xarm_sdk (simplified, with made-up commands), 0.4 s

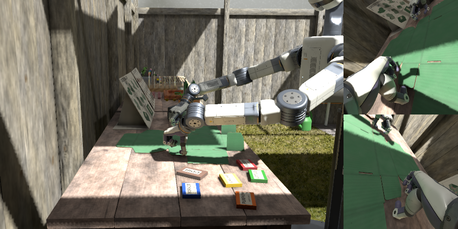R 691 -217 15, 12 13 -98, 67 72 17, 31, tips 16 15 107, 16 79 107, 6 43 74, -10 40 66, -21 39 60. L 722 158 14, 10 -15 -98, -54 82 -18, 30, tips 16 -16 107, 16 -78 107, 6 -44 74, -10 -41 67, -21 -39 60. Base. Camera 789 1378 428, -4 -98 -21, -100 4 0
right.set_servo_cartesian([690.6, -217.1, 14.6, 170.0, 0.1, 137.2])
right.set_gripper_position(271)
right.move_thumb(15.9, 15.5, 107.0)
right.move_index(15.8, 78.5, 107.5)
right.move_middle(5.9, 43.5, 74.3)
right.move_ring(-9.8, 40.3, 65.7)
right.move_little(-21.3, 38.9, 59.7)
left.set_servo_cartesian([721.8, 157.9, 14.5, -169.8, -0.1, -146.8])
left.set_gripper_position(268)
left.move_thumb(16.3, -15.5, 107.0)
left.move_index(16.1, -77.9, 107.4)
left.move_middle(6.2, -43.8, 74.2)
left.move_ring(-9.6, -40.5, 66.6)
left.move_little(-21.0, -38.8, 60.0)
base.move(0.0, 0.0, 0.0)

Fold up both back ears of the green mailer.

right.set_servo_cartesian([693.2, -213.6, 0.1, 170.0, 0.2, 136.7])
right.set_gripper_position(273)
right.move_thumb(15.8, 14.4, 106.6)
right.move_index(15.8, 78.7, 107.5)
right.move_middle(5.9, 43.5, 74.6)
right.move_ring(-9.9, 40.0, 66.1)
right.move_little(-21.0, 39.2, 59.5)
left.set_servo_cartesian([730.1, 157.4, -0.1, -169.9, -0.1, -147.7])
left.set_gripper_position(272)
left.move_thumb(16.4, -15.4, 106.8)
left.move_index(16.1, -78.4, 107.7)
left.move_middle(6.5, -43.7, 74.5)
left.move_ring(-9.6, -40.4, 66.5)
left.move_little(-21.0, -38.7, 59.5)
base.move(-0.1, 0.0, 0.0)
